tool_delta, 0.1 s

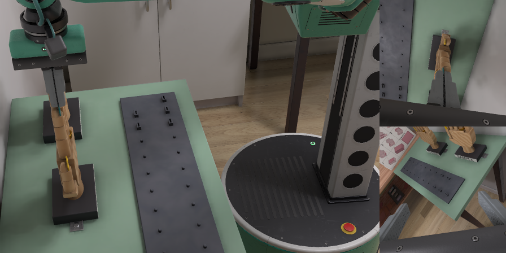R -66 526 1306, -24 55 -80, -80 36 48, 110. L -222 525 744, -1 100 -1, -98 -2 -20, 1. Base. Camera 787, 0 62 79, 100 0 0

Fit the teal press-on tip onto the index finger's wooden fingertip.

R500500500 L500500502500500500499 B500500500
